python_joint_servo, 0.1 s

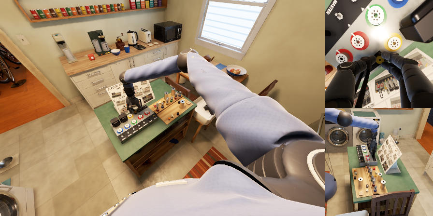R joints 85 12 -110 78 -68 0 88, 836 38 929, 0 0 -100, 38 93 0, 12, tips 0 -19 176, 15 15 178, -15 18 178. Torso joints 902. Base. Head -17 49. Camera 150 -11 1718, 62 -20 -76, -29 -96 1
arm.servo_j([1.492, 0.213, -1.922, 1.353, -1.181, -0.006, 1.544])
arm.gripper.move(0.012)
arm.move_thumb(0.000, -0.019, 0.176)
arm.move_index(0.015, 0.015, 0.178)
arm.move_middle(-0.015, 0.018, 0.178)
torso.move(0.902)
base.move(0.000, 0.000, 0.000)
head.move(-0.294, 0.847)

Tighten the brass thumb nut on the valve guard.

arm.servo_j([1.452, 0.224, -1.849, 1.343, -1.235, -0.053, 1.949])
arm.gripper.move(0.000)
arm.move_thumb(0.000, -0.007, 0.172)
arm.move_index(0.015, 0.007, 0.175)
arm.move_middle(-0.015, 0.009, 0.175)
